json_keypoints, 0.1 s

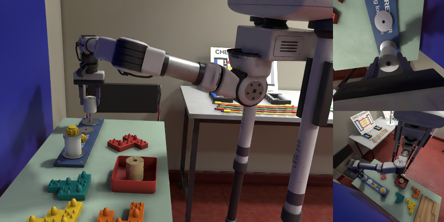R 693 -371 103, 0 0 -100, 99 -15 0, 49. Base. Camera 723 830 477, -26 -91 -32, -96 26 5
{"arm": {"points": [692.8, -370.3, 223.0, 658.9, -365.6, 102.9, 726.9, -376.0, 103.0]}, "base": [0.0, 0.0, 0.000]}

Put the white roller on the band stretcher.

{"arm": {"points": [693.0, -370.4, 193.0, 663.9, -366.4, 73.0, 722.0, -375.2, 73.0]}, "base": [-0.1, 0.1, 0.000]}
